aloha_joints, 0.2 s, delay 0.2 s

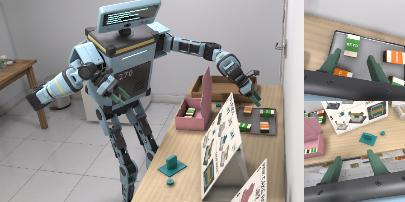R joints 64 75 -21 126 -92 69 10, 472 -310 291, 60 42 -68, 57 -82 0, 58. L joints 94 38 -77 71 -137 75 71, 694 366 89, 49 33 -81, 55 -83 -1, 61. Torso joints 457. Base. Camera 1718 -1079 974, -73 53 -43, 63 77 -11
[1.643, 0.666, -1.350, 1.245, -2.390, 1.303, 1.232, 0.55, 1.119, 1.317, -0.358, 2.197, -1.611, 1.204, 0.168, 0.53, 0.457, 0.000, 0.000, 0.000]

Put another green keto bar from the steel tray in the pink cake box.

[1.616, 0.641, -1.352, 1.147, -2.396, 1.228, 1.195, 0.55, 1.120, 1.315, -0.359, 2.196, -1.612, 1.205, 0.168, 0.53, 0.457, 0.000, 0.000, 0.000]
